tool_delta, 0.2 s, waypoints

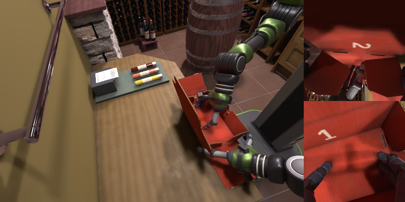R 150 569 346, -35 94 0, -7 -3 100, 90, tips 0 -53 145, 12 52 147, -12 56 145. L 199 568 229, -18 63 76, -97 0 -23, 126, tips 0 97 132, 12 -87 138, -12 -91 136. Base. Camera 1410, -10 78 61, 99 12 0

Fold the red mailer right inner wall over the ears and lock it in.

R495503510499499500497t500501500i500500500m500495501 L500505498500500500500t500496503i500500500m500503502 B500500500
